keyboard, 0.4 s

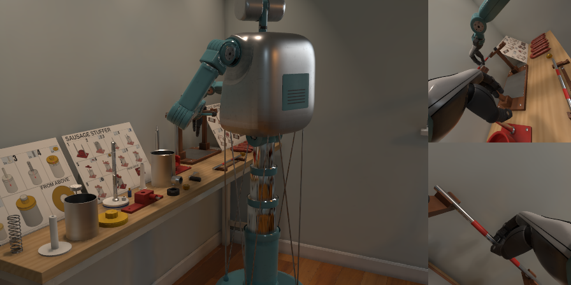R -177 307 2455, -34 91 24, -82 -41 41, 6, tips 15 36 124, 21 57 125, 4 57 126. L -85 373 2129, -4 95 31, 12 31 -94, 40, tips 15 -19 125, 22 -74 125, 4 -74 125. Base. Camera 1376, 0 20 98, 100 0 0

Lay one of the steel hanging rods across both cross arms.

R> z3 thumb -1 -19 6 index 1 13 4 middle 0 9 3 L> x12 thumb 0 -6 0 index -1 5 1 middle 0 4 0
